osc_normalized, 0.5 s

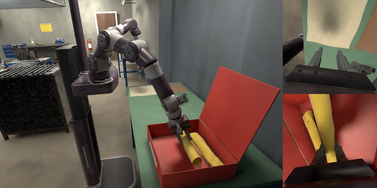R 456 -491 108, 35 1 -93, -93 1 -35, 32. L 373 344 159, -1 0 -100, 100 0 -1, 48. Base. Camera 186 -1088 631, 10 91 -40, 99 -13 -4

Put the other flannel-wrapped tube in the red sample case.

[-0.085, -0.002, -0.169, -0.003, 0.213, 0.002, 0.53, 0.000, 0.000, 0.000, 0.000, 0.000, 0.000, -0.01, 0.000, 0.000, 0.000]
